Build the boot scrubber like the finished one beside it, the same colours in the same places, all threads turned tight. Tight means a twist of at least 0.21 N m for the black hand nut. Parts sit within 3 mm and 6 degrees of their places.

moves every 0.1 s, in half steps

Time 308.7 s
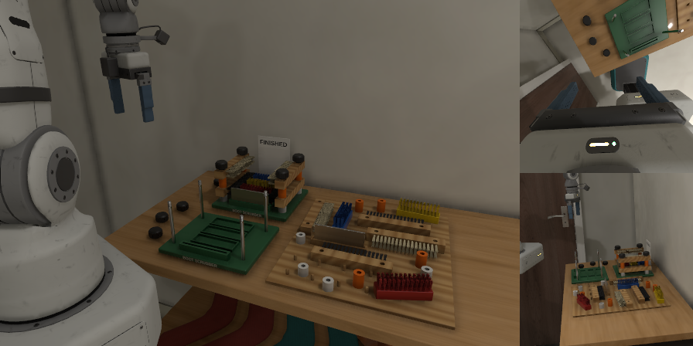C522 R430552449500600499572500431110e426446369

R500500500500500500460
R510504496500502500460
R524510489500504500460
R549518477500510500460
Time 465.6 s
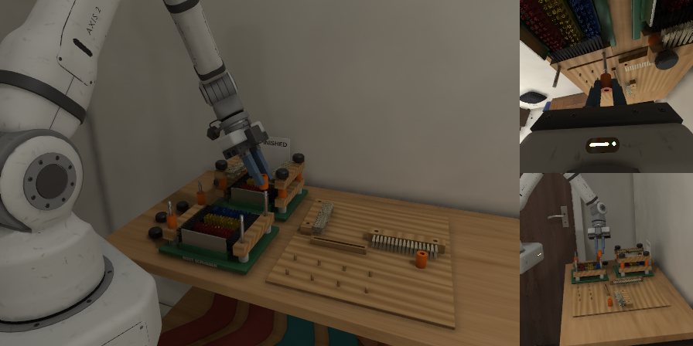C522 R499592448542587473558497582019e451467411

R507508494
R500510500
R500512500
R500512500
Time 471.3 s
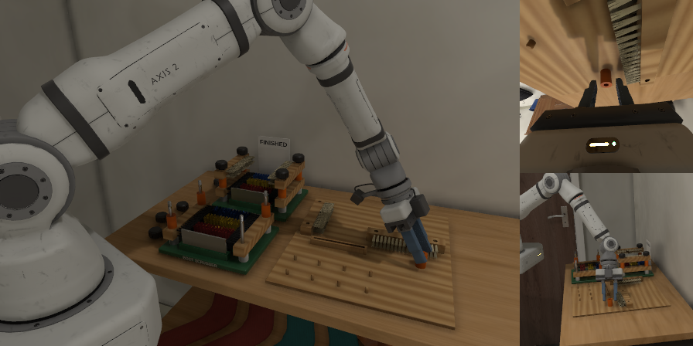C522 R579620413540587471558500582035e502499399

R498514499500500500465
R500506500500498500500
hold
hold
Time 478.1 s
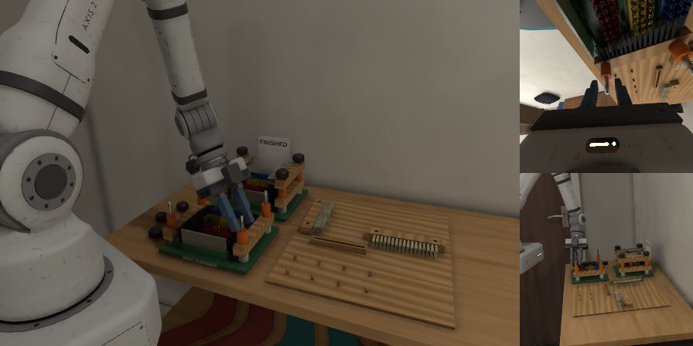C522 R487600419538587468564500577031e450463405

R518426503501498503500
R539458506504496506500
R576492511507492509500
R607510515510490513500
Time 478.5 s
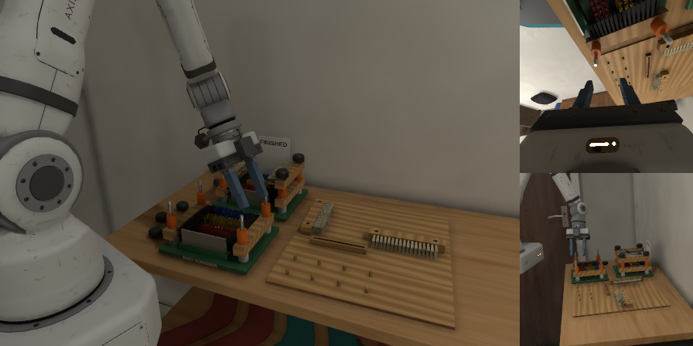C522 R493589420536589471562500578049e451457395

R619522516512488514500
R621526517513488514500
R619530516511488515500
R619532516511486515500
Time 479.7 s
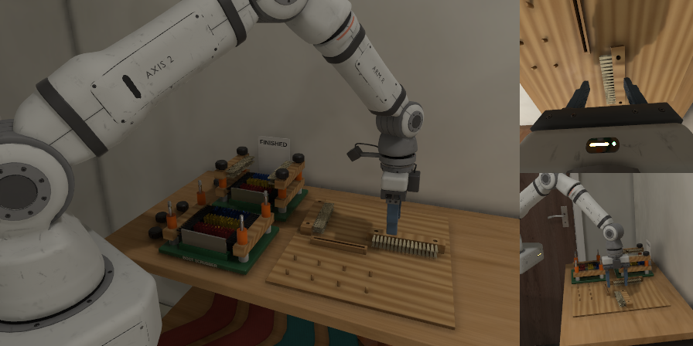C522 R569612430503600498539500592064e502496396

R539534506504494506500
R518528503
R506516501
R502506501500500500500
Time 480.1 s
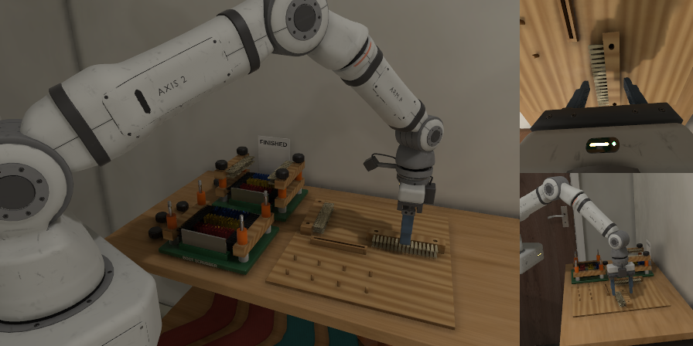C522 R575618431500600500537500593064e507505396

hold
hold
R498508499
R500518500500502500500
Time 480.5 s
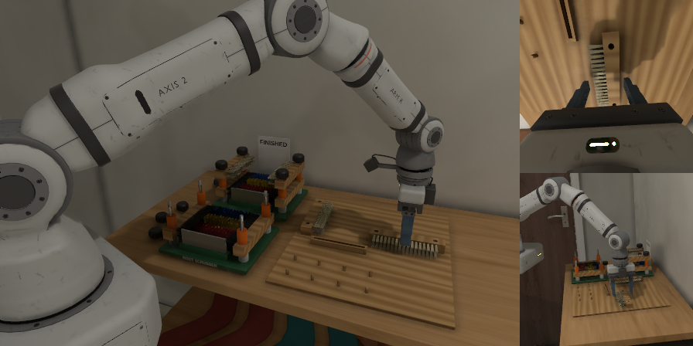C522 R575618431500600500536500593064e507506396

R500524500
R500522500
R498516499
R500510500500500500460
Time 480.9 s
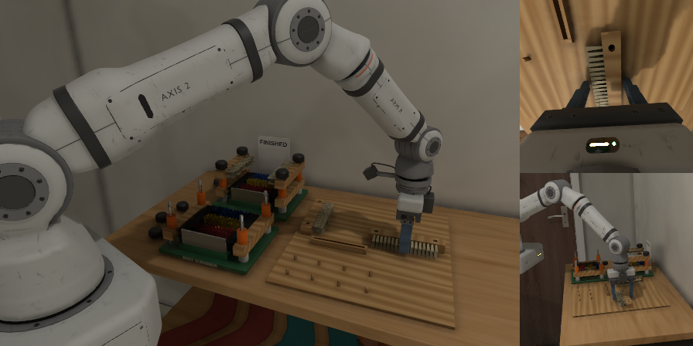C522 R575623431500600500537500593064e509509397

R500506500500500500460
R500502500500498500460
R500500500500498500460
R500498500500500500460
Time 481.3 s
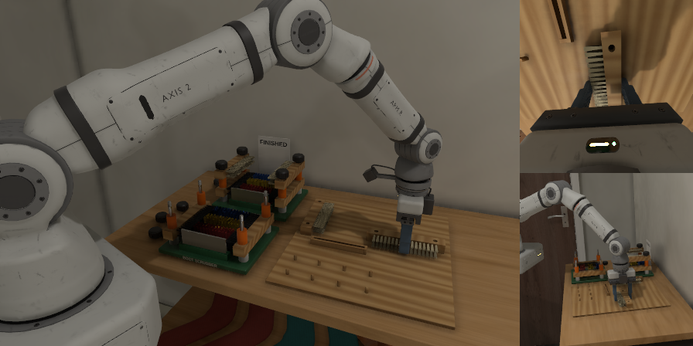C522 R575624431500600500537500593052e509509397

R500498500500500500490
R498498499500500500490
R498500499500500500490
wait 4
R497482501500504500500
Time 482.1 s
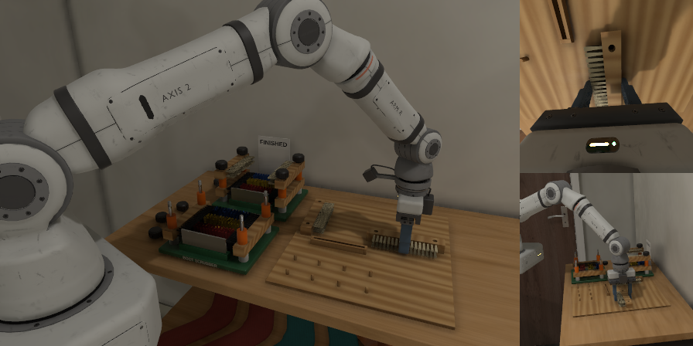C522 R575624431500600500537500593051e509509397

R488462502500510500500
R461450505501526498500
R431450508500542500500
R408448513500554500500
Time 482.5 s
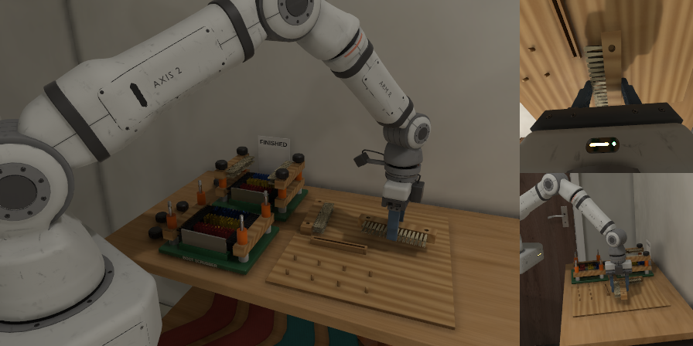C522 R569616432501600500550500587051e503498397

R394448514502560501500
R385450514501562503500
R384452516499564502500
R384456516499564502500
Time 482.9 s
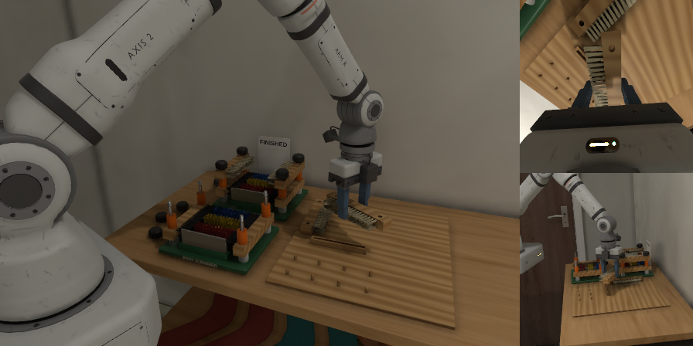C522 R543604435501600500586499551051e488480397

R383458515501564503500
R381460514501564503500
R382462517499564502500
R384466516499562502500
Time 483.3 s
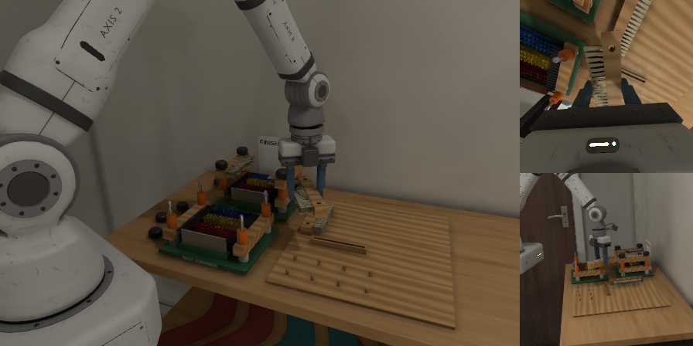C522 R517596438501600500600499505051e472467396

R392472515501558503500
R408480513501550503500
R425488512499540502500
R449500508499528502500
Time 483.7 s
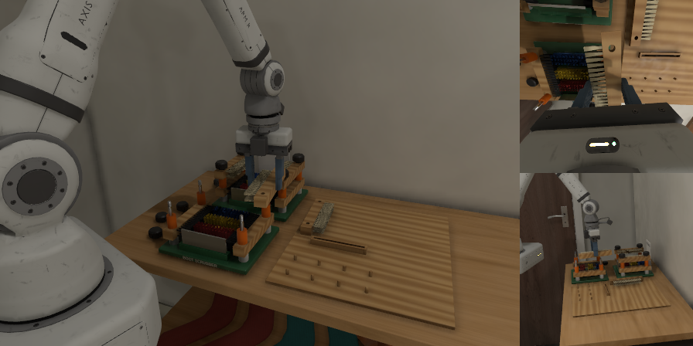C522 R497591441500600500595500468051e459460395

R468506504500518500500
R484506502502510501500
R496502500
hold
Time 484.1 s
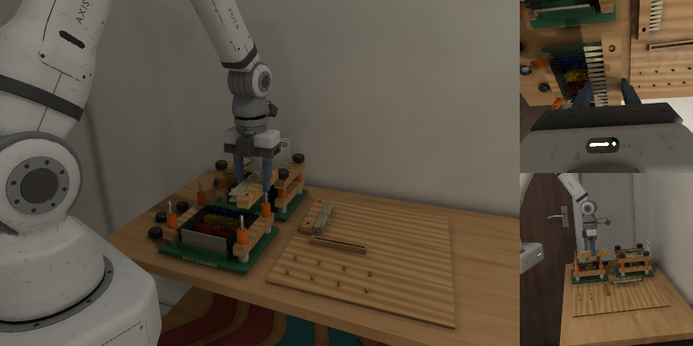C522 R492592441500600500591500459051e458460395

hold
R495500487498500504500
R489500476498500506500
R487500470497500507500
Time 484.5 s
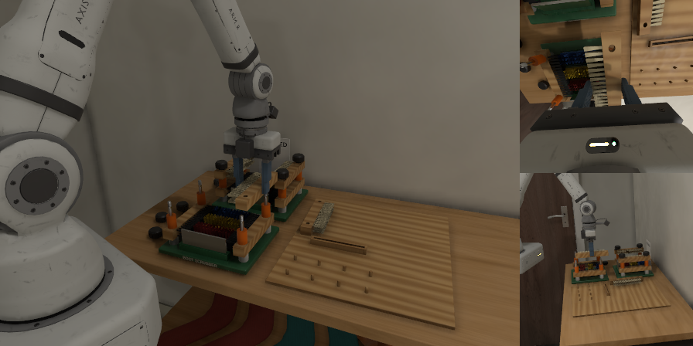C522 R492592439498600500591502459051e458459394

R486502472497498507500
R492506483
R499506493
R501508498
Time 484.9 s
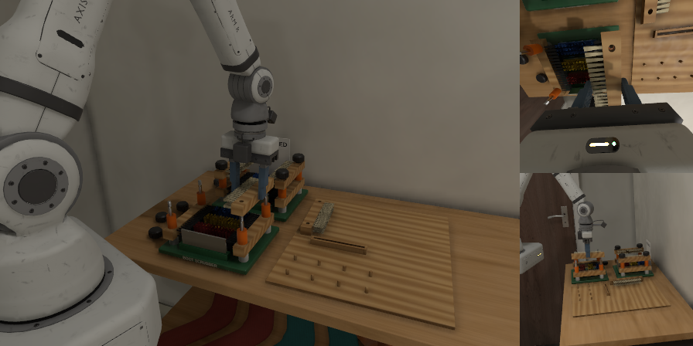C522 R490593435494600498592504460051e458459394

R500508500
R500510500
R500510500
R502510501
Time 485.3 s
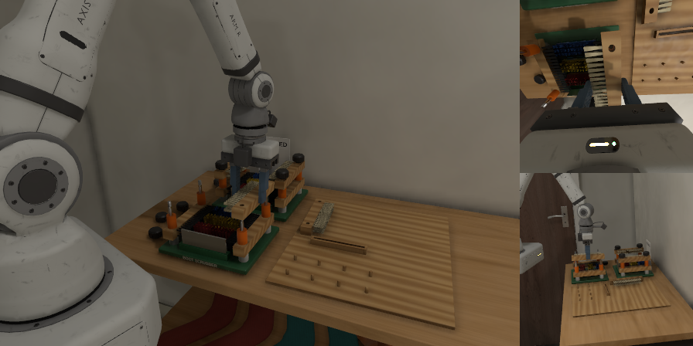C522 R490596435494600498592504460051e459460395

R504510502
R504514502
R504516500501500498500
R503516499501500494500
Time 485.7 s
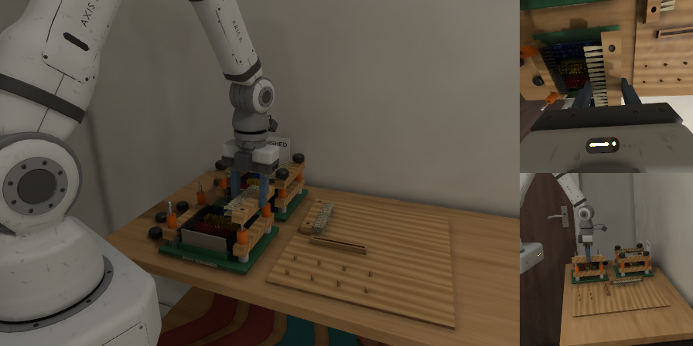C522 R490598435494600498591505460051e461462397

R500514500500500489500
R500508500
R500502500
hold
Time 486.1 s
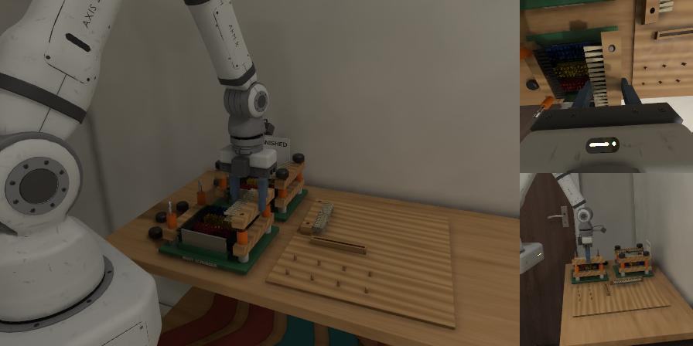C522 R490600435499600498591500460051e460462398

hold
R500506500501500498500
R498514499502500496500
R498516499
R498510499
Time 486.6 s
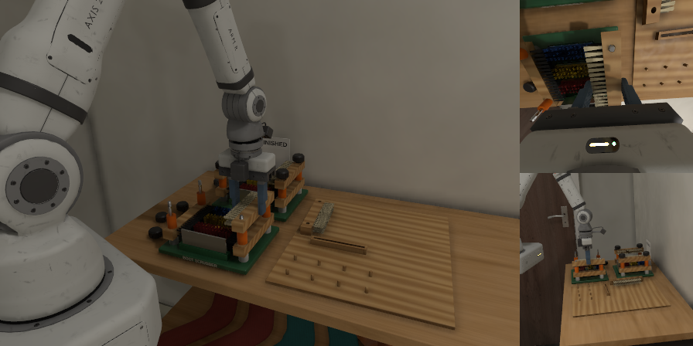C522 R490603435500600499591499460051e461463399

R500504500
R500502500
hold
hold
